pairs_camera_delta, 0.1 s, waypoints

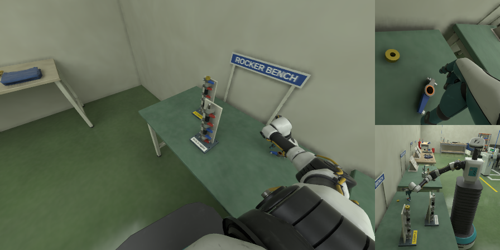R 577 153 765, -1 70 72, 95 23 -21, 70, tips 15 -12 123, 15 103 124, 7 44 74, -10 40 66, -22 39 59. Base. Head -26 44. Camera 703, 1 -70 -72

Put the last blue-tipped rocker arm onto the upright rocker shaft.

position x=+0 y=-1 z=+0 rotation rx=+0.3 ry=-0.3 rz=-0.2 grip=-1 thumb thumb_x=+0 thumb_y=+1 thumb_z=+1 index index_x=+0 index_y=+2 index_z=+0 middle middle_x=+0 middle_y=+0 middle_z=+0 ring ring_x=+0 ring_y=+0 ring_z=+0 little little_x=+0 little_y=+0 little_z=-1 | base forward=+0 left=+0 turn_left=+0.1 | head pan=+0.1 tilt=+0.0
